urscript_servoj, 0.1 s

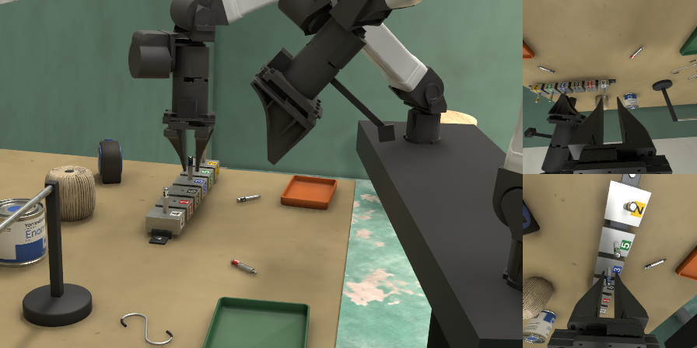R joints 26 50 59 67 82 -60, 487 -102 59, 0 16 -99, -100 5 1, 18. L joints 40 -2 120 28 109 26, 359 98 144, 62 -9 -78, 14 99 0, 24. Camera 419 1121 461, -4 -95 -32, -100 2 4
servoj([0.4615, 0.8744, 1.0230, 1.1678, 1.4238, -1.0517]) # right
rq_move(195) # right
servoj([0.7017, -0.0435, 2.0904, 0.4881, 1.9090, 0.4508]) # left
rq_move(175) # left

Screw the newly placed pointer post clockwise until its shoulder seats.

servoj([0.4622, 0.8744, 1.0230, 1.2358, 1.4016, -1.4949]) # right
